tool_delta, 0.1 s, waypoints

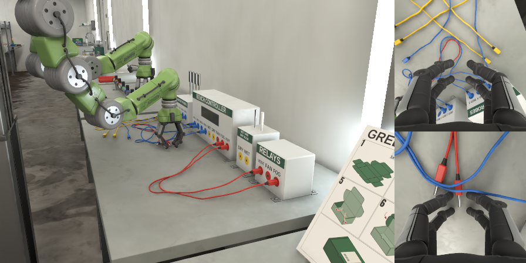R -108 439 1293, 0 100 0, 95 0 32, 23, tips 18 -20 146, 18 19 146, -18 20 146, -18 -20 147. L -244 309 1614, 0 100 0, 36 0 93, 23, tips 18 19 147, 18 -19 147, -18 -19 147, -18 19 146. Base. Camera 454, 0 29 96, 100 0 0

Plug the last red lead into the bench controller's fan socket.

R507499500500501500501t500501500i500501500m500500500r500501500 L499498499500500500501t500501500i500500499m500500500r500500500 B500500500
